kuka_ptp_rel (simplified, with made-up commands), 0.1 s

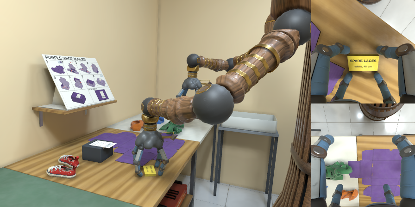R joints 59 75 -95 126 75 -94 22, 541 -224 237, 0 0 -100, 71 71 0, 195, tips 0 -110 179, 109 0 179, 0 109 179, -109 0 179. L joints 62 59 -107 103 56 -83 34, 595 283 19, 0 0 -100, -97 23 0, 102, tips 0 61 179, 60 0 179, 0 -60 179, -61 0 179. Torso joints 401. Base. Camera 206 1184 471, 37 -91 -16, -92 -38 3

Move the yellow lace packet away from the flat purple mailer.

R: PTP_REL {A1 -0.05, A2 0.01, A3 0.03, A4 -0.09, A5 0.04, A6 -0.01, A7 -0.04}
L: PTP_REL {A1 -0.08, A2 0.00, A3 -0.07, A4 -0.19, A5 0.02, A6 0.15, A7 -0.04}
L: GRIP(102.4)
